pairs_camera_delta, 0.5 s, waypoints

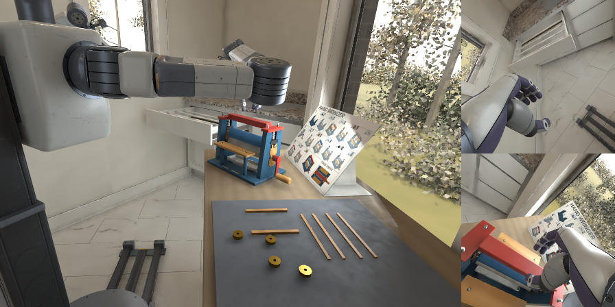R 77 -187 967, -3 94 34, 74 -21 64, 48, tips 15 15 124, 23 78 125, 6 78 125, -10 40 66, -22 39 60. L -572 -398 1109, -5 94 35, -28 32 -90, 42, tips 15 -18 125, 21 -75 125, 4 -76 125, -12 -76 122, -27 -78 109. Base. Camera 1258, 4 -94 -35

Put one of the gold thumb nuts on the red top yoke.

R: position x=-2 y=-16 z=-38 rotation rx=+0.2 ry=-5.6 rz=-1.9 grip=-6 thumb thumb_x=+0 thumb_y=+2 thumb_z=+0 index index_x=+0 index_y=-2 index_z=+0 middle middle_x=+0 middle_y=-2 middle_z=+0 little little_x=+0 little_y=+0 little_z=+0 | L: position x=+0 y=+0 z=+0 grip=+1 thumb thumb_x=+0 thumb_y=+1 thumb_z=+0 index index_x=+0 index_y=+1 index_z=+1 ring ring_x=+0 ring_y=+0 ring_z=+0 | base forward=+0 left=+0 turn_left=+0.0
